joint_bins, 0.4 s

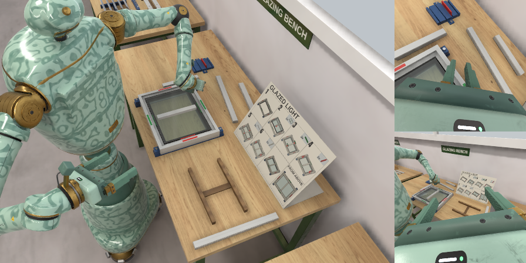R joints 17 66 10 111 -67 79 -89, 407 -284 1311, 30 94 -18, 93 -24 29, 110. L joints 78 63 -116 120 90 -129 24, 319 440 968, 1 70 -71, 100 -2 0, 22. Torso joints 441. Base. Camera 795 -643 2017, -26 59 -76, 91 41 0

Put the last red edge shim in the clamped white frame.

128 128 128 128 128 128 128 255 125 166 140 93 125 160 92 52 128 128 128 128
